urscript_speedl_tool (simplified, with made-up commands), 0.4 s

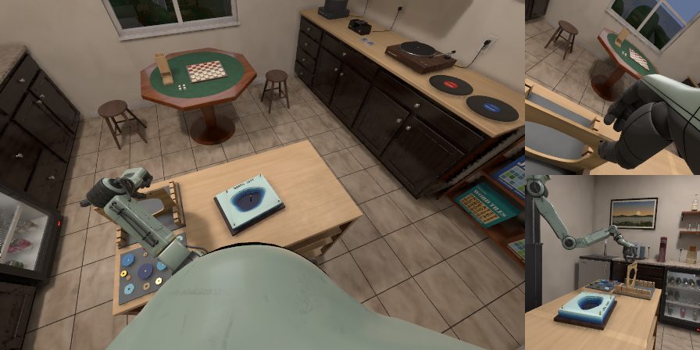R -494 699 437, -2 99 12, -21 -12 97, 27, tips 19 33 149, 30 79 150, 8 79 149, -13 48 80. Base. Camera 954, 0 80 59, 100 0 0

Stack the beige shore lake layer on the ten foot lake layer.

speedl(in_tool([0.154, -0.008, 0.010, -0.03, 0.03, -0.34]), a=5)
rq_move(194)
set_thumb([0.000, 0.000, 0.000])
set_index([0.000, 0.000, 0.000])
set_middle([0.000, 0.000, 0.000])
set_ring([0.000, 0.000, 0.000])
set_base([0.000, 0.000, 0.000])
